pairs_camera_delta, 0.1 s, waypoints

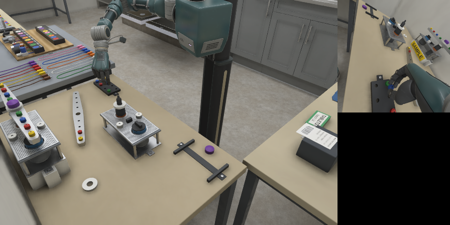R -293 -149 1195, 1 79 61, 4 61 -79, 8, tips 15 34 124, 23 57 125, 6 57 124, -10 42 57, -22 41 52. Base. Camera 1458, -1 -80 -60

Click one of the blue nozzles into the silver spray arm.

position x=-16 y=+39 z=-59 rotation rx=+0.2 ry=+10.7 rz=+8.3 grip=-8 thumb thumb_x=+1 thumb_y=+9 thumb_z=-2 index index_x=-1 index_y=-4 index_z=-1 middle middle_x=+0 middle_y=-3 middle_z=-1 ring ring_x=+0 ring_y=+1 ring_z=-1 little little_x=+0 little_y=+0 little_z=-1 | base forward=+0 left=+0 turn_left=+0.0
